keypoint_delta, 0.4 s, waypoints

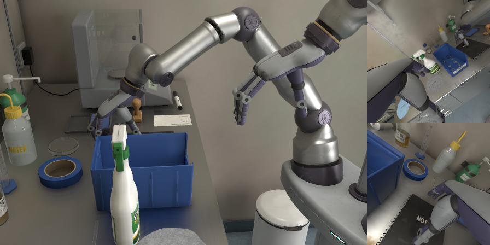R -186 598 978, 14 99 -4, -99 14 -7, 106, tips 16 -12 136, 28 115 137, 6 116 138, -18 116 134. L 174 345 671, 0 100 0, 100 0 5, 106, tips 17 12 136, 28 -115 137, 6 -116 138, -18 -116 134. Camera 643, 1 48 87, 100 -1 0

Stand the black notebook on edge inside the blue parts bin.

R501510500t500500500i500500500r500500500 L500500500
